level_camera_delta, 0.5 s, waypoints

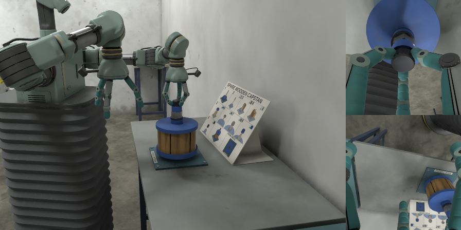R -180 272 951, 0 100 0, 12 0 99, 142, tips 0 -82 147, 71 41 147, -71 41 147. L 16 348 1280, 0 100 0, 72 0 -70, 28, tips 0 21 146, 18 -11 146, -20 -12 146. Base. Camera 599, 0 30 95, 100 0 0

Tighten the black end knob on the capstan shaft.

R500500500500500500500 L500500499500445499509t500506500i504497501m496498500 B500500500
